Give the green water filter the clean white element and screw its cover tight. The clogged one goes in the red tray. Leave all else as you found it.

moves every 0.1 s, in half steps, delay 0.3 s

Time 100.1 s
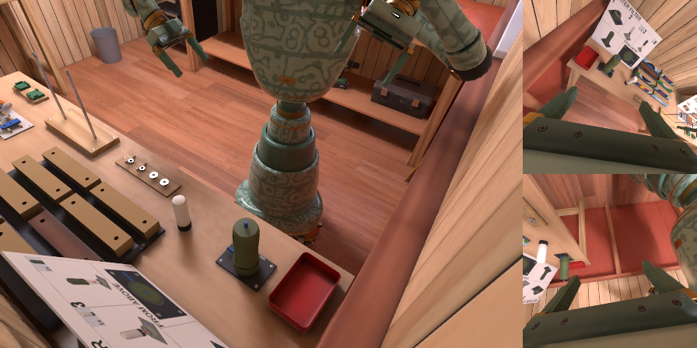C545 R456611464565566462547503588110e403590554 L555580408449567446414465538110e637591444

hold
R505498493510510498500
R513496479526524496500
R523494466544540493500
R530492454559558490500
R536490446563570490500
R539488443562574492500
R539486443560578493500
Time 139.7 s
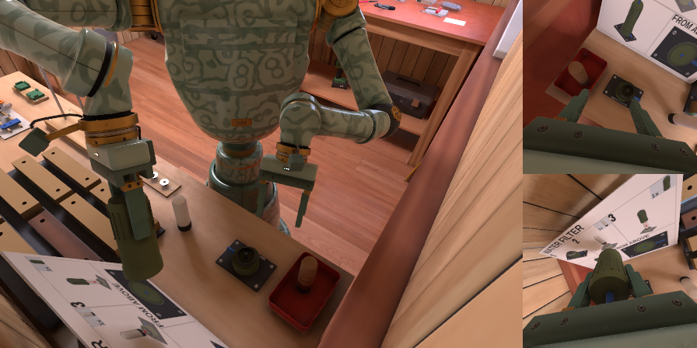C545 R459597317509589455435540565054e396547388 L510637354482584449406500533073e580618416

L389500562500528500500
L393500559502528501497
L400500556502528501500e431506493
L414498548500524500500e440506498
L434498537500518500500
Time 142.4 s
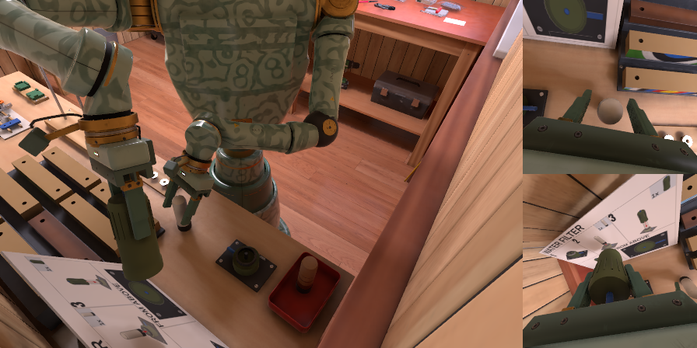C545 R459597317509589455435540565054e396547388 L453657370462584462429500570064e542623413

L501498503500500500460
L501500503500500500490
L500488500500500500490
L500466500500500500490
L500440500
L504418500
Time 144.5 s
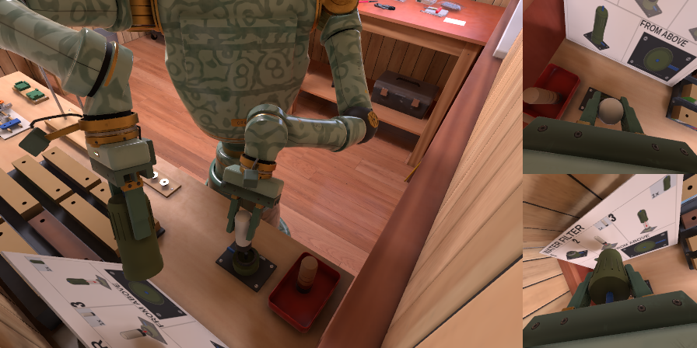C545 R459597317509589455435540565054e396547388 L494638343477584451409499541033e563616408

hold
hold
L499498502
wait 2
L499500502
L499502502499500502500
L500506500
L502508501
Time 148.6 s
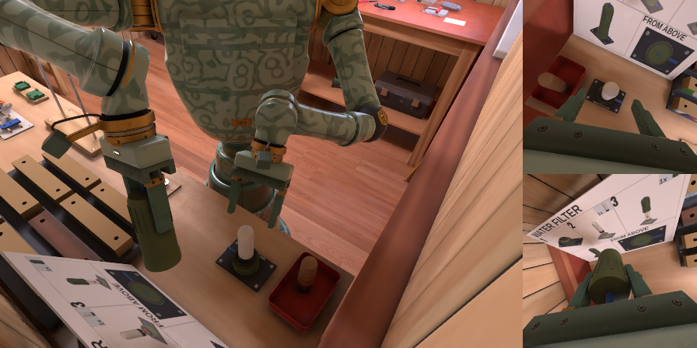C545 R466598322510592463424531557054e401546386 L500633352478584450408499539080e571616411

R580516558524456515500 L623508543510472498500e588484555
R573524553522460514500 L615506542508474497500e582480557
R567536548521462513500 L607506541508474497500
R542544533514476508500 L584506531507480499500
R518544514506490502500 L559502521505486498500
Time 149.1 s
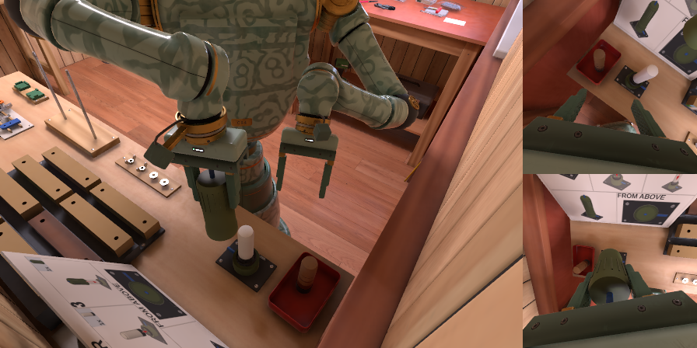C545 R488603338505599489404508527054e422544381 L528628364489587452402499519080e592612420

R503530503 L531500513503492497500
hold
L504500502500498500500
hold
hold
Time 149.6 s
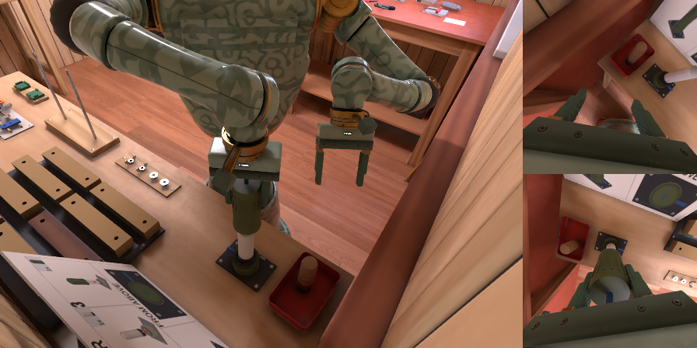C545 R498614345500600500400500508054e434550380 L547629372498589454400500503080e606607431

hold
hold
hold
R497498501
hold
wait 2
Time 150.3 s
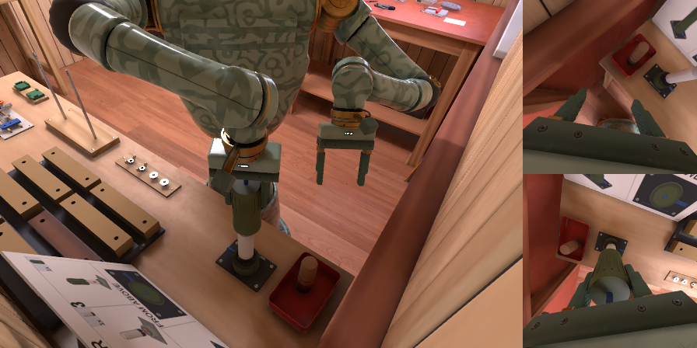C545 R498614345500600500400500508054e434550380 L548629372499589455400500503080e606607432

R500522500
R500550500499498502500
R499576502
R501586503500500500500
R501588503
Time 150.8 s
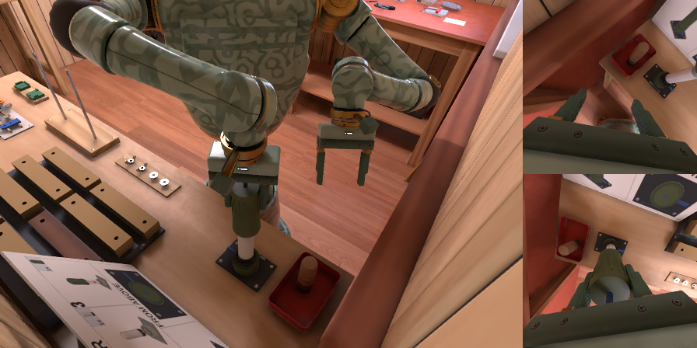C545 R498617345500600500400500508054e434551379 L548629372499589454400500503080e606607432

R499580502
R499558502
R499540502
R499526502
R499520502500508500500
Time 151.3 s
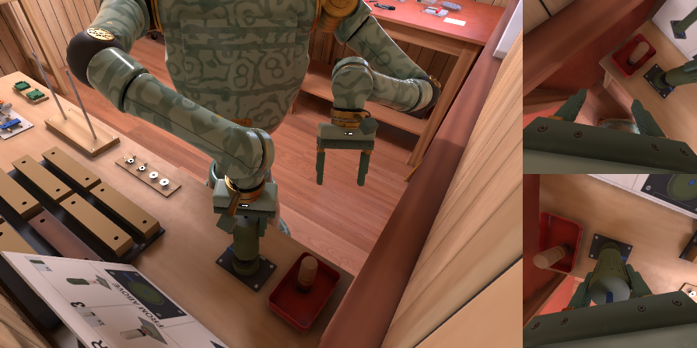C545 R498639345499600500400499508054e436563378 L548629372499589455400500503080e606607432

R497512501500544500500
R499504502501582503500
R498502499501602503500
R498502499502606501500 L498500499
R498502499501608503500
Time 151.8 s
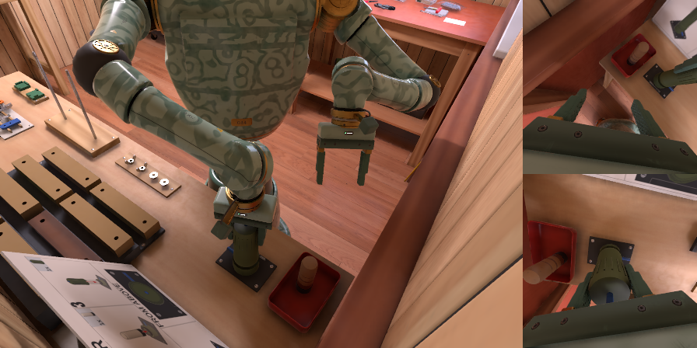C545 R498645345499600500404499529054e436568378 L548629372499589454400500503080e606607432

R498502499501606503500
R498502499501606503500
R498502499504606502500
R498502499504608502500e500520500
R498502499504606502500
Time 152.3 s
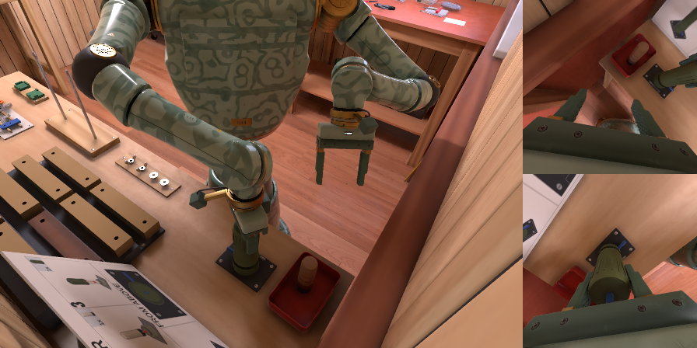C545 R498645345500600499471501596054e435570378 L547629372499589454400500503080e606607431

R498502499504608502500
R498502499504606502500
R498502499504606500500
R498502499504608500500
R498502499504606500500
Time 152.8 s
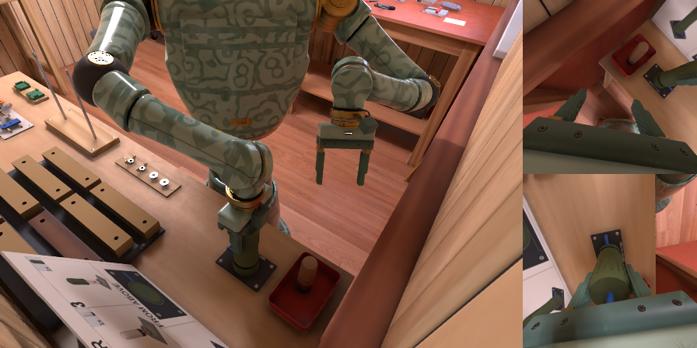C545 R498645345499600498564502577054e434573378 L547629372499589454400500503080e606607431

R498502499504608500500
R498502499505608498500
R498502499505606498500
R498502499503606497500
R499502497503606497500
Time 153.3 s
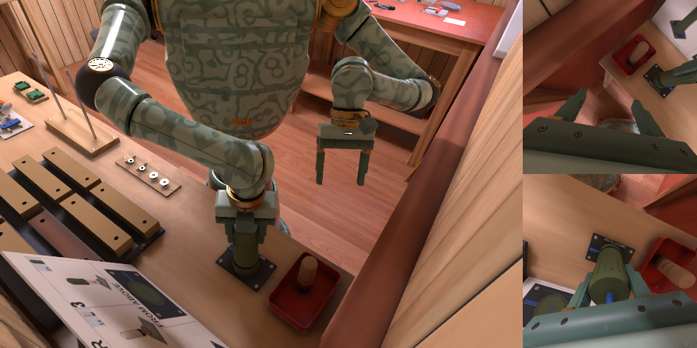C545 R498645345498600498599501489054e434576378 L547629372499589454400500503080e606607432

R499502497503608497500
R499502497502606496500e497528503
R499502497502608496500
R499502497502606496500
R499500497501606498500
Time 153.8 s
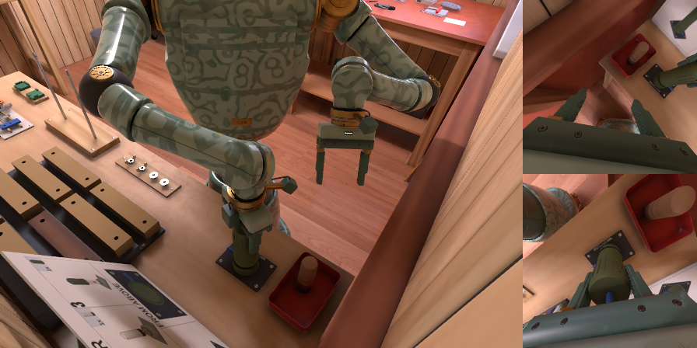C545 R498645345498600499546500411054e434580378 L547629372499589454400500503080e606607432

R500500496499598497500
R498500495499564497500
hold
hold
hold
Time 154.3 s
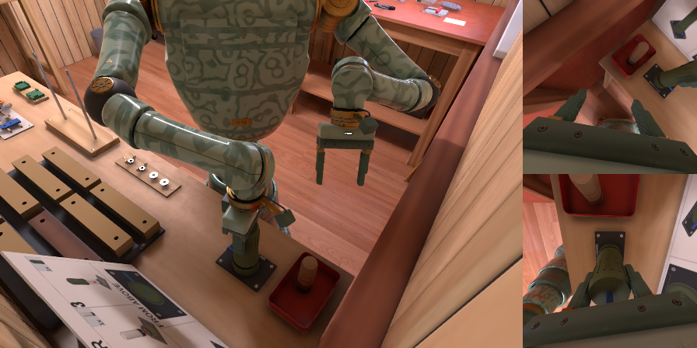C545 R498645345498600500457499410054e434585379 L547629372499589454400500503080e606607431

R498500499500500500500
hold
hold
hold
R500498500
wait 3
R499500497501496498513
R497500497499486497500
R499500497499448497500
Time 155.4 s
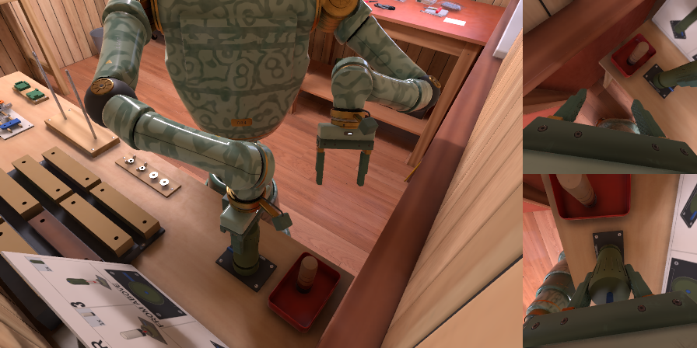C545 R498645345498600500453499412054e434586379 L547629372499589455400500503080e606607431

R500500500501410498500
R499500502501394498500
R501500503500390500500
R500498500500390500500
R499498502500388500500
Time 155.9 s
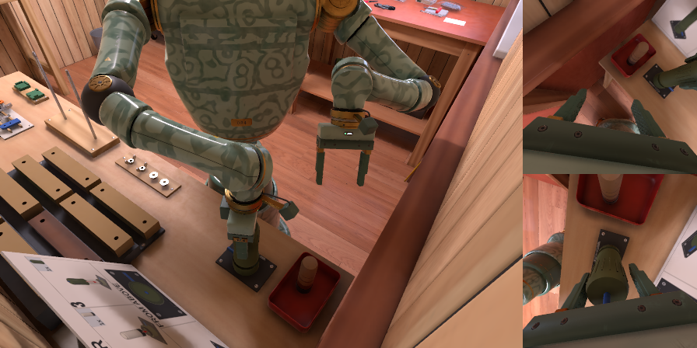C545 R498646345499600500498500400067e433584379 L547629372499589455400500503080e606607431

R499498502499390497500
R499498502499390497500
R500498500500390500500
R502500501500388500500
R502500501501390498500
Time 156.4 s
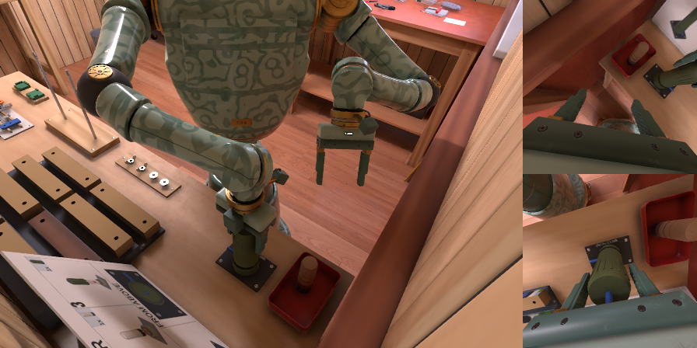C545 R498646345499600500585501447067e434579378 L547629372499589455400500503080e606607431

R499498502499390497500
R499498502499390497500
R499498502501388498500
R500500500500388500500
R500498500498390499500
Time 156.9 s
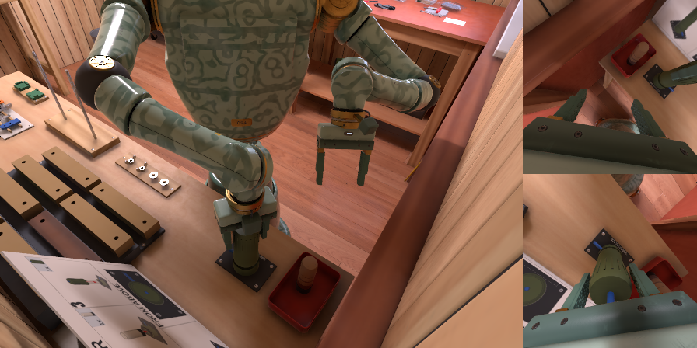C545 R498646345499600500589501546067e435575378 L547629372499589455400500503080e606607431

R499498502499390497500
R499500502501390498500
R500500500501390498500
R500498500499388497500
R499498502498388499500
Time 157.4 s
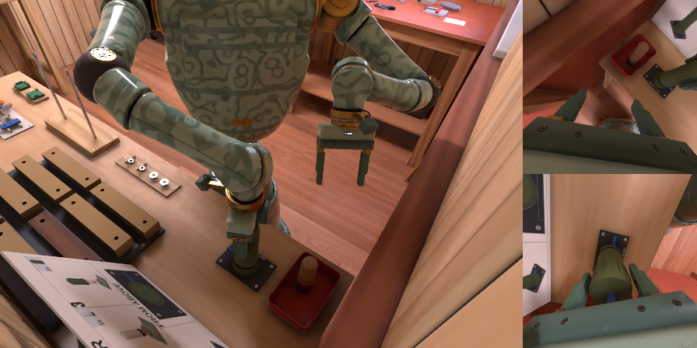C545 R498646345499600500506500600067e435572378 L547629372499589455400500503080e606607431

R499500502500390500500
R499500502500390500500
R502498501501400498460
R500498500501440498460
R499498502500492500460
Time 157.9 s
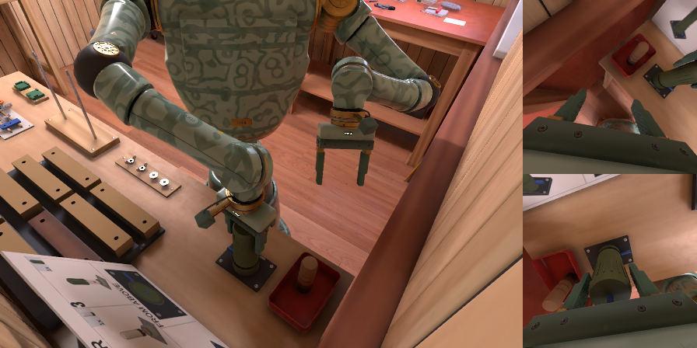C545 R498646345499600500417499556067e436569378 L547629372499589455400500503080e606607431

R499500502500548500490
R499500502500590500490
R500500500500608500490e494514499
R500500500501610503500
R500500500501610503500
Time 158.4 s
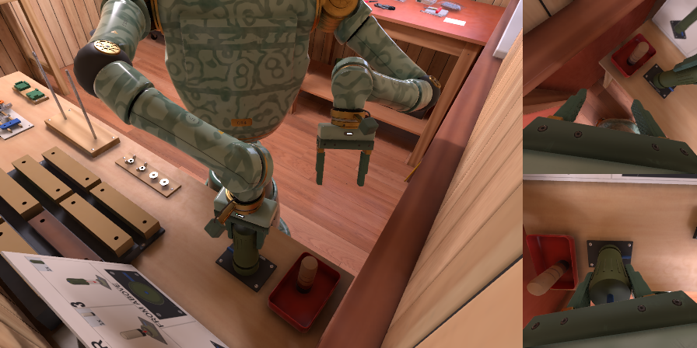C545 R498646345499600500411499545054e437568378 L547629372499589455400500503080e606607431

R500500500501612503500
R500500500501612503500
R500500500503610503500
R500500500503612503500
R501500498504610502500
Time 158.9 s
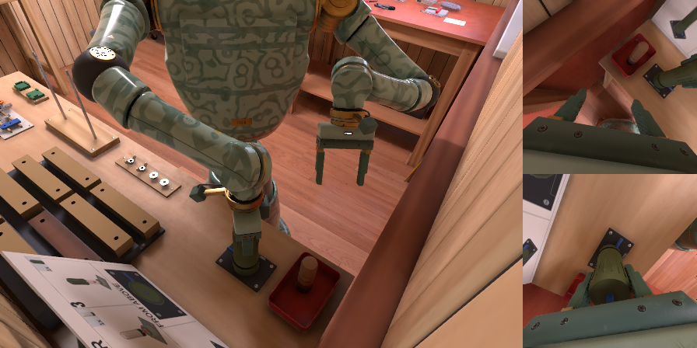C545 R498646345500600499493501600054e435571378 L547629372499589454400500503080e606607431

R501500498504610502500
R499500497504610502500e502518501
R499500497504612502500
R499500497504610500500
R499500497504612500500
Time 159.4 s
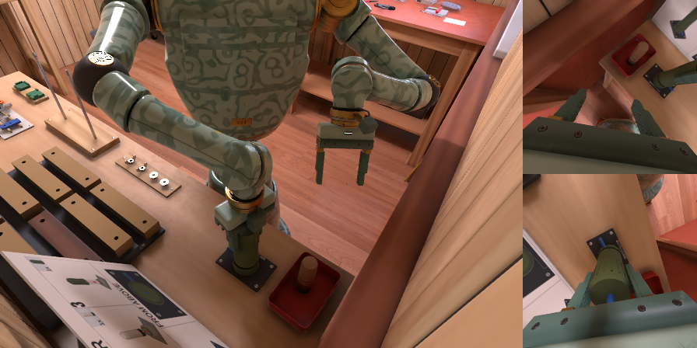C545 R498646345499600498582502557054e434574378 L547629372499589454400500503080e606607432

R499500497504610500500
R499500497504610500500
R497500497504612500500
R497500497503610497500
R497500497503610497500
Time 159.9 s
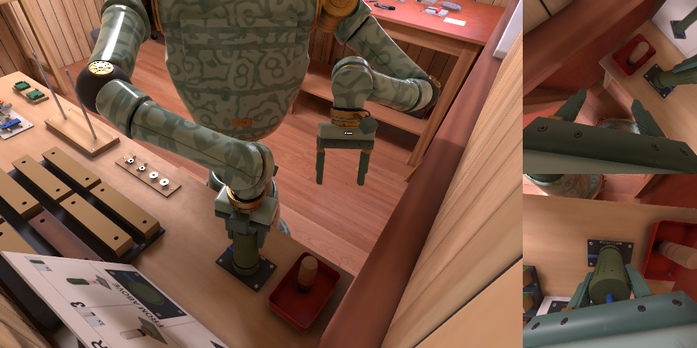C545 R498646345498600498591501459054e434578378 L548629372499589454400500503080e606607431

R497500497503610499500
R497500497503610499500
R497500497501612498500e496528505
R497500497501604498513
R497498497501560498500
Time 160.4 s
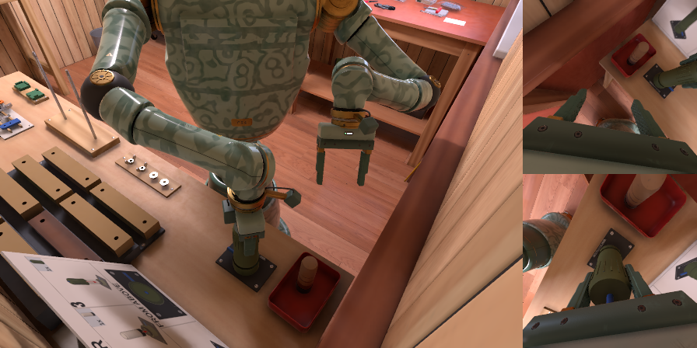C545 R498646345498600499511499401054e434582379 L548629372499589454400500503080e606607431

R497498497501508498500
R499500502501452498500
R499500502501410498500
R499498502501390498500
R499500502501390498500
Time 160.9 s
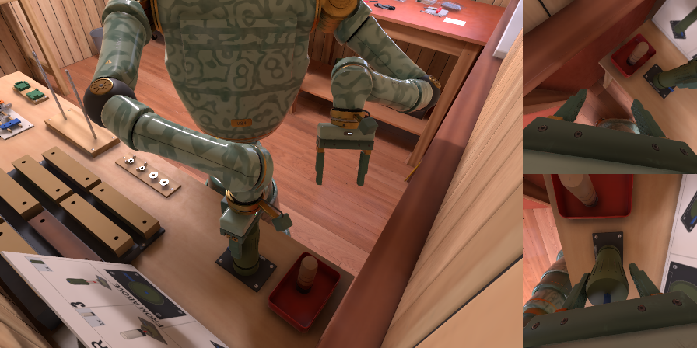C545 R498646345499600500461499408067e434586379 L547629371499589455400500503080e606607431

R500500500498390499500
R500498500498390499500
R501498503501388498500
R501498503501390498500
R500498500498390499500
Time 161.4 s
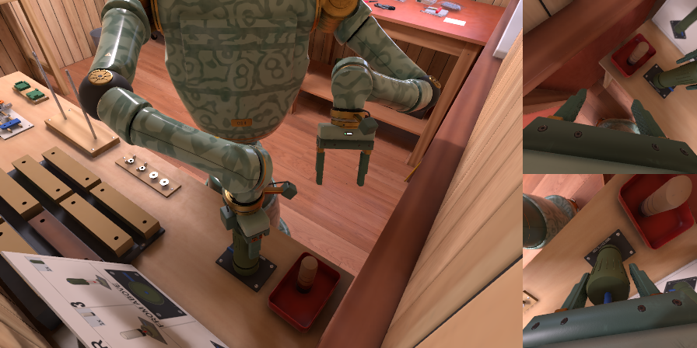C545 R498646345499600500557500418067e434581378 L547629372499589455400500503080e606607431

R499500502498390499500
R499498502501388498500
R499498502501388498500
R500500500498390499500
R502500501498390499500
